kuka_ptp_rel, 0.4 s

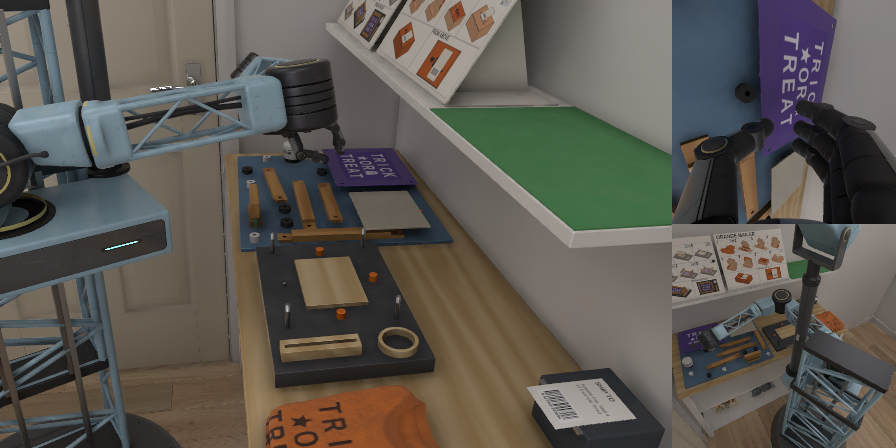R joints -69 82 82 98 -126 93 107, -145 800 94, 33 63 -71, 33 63 71, 26, tips 0 -26 176, 30 24 178, 0 23 178, -30 24 178. Torso joints 475. Base. Camera 1039 -95 621, -70 55 -45, 60 80 4

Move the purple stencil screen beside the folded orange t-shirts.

PTP_REL {A1 -0.34, A2 2.17, A3 -2.00, A4 -1.10, A5 -2.41, A6 -1.37, A7 0.56}
GRIP(26.7)
SET_torso({t1 1.3})
